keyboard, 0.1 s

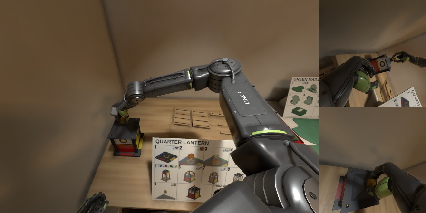R -183 448 404, 0 100 0, -87 0 50, 20, tips 15 30 124, 24 65 125, 6 65 125, -10 42 57, -22 41 52. L -202 527 95, 62 -8 78, 75 -26 -61, 26, tips 15 -27 124, 21 -67 125, 4 -67 126, -12 -68 122, -27 -70 109. Base. Camera 678, 0 66 75, 100 0 0

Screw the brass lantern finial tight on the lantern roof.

R> e9 x15 L> x1
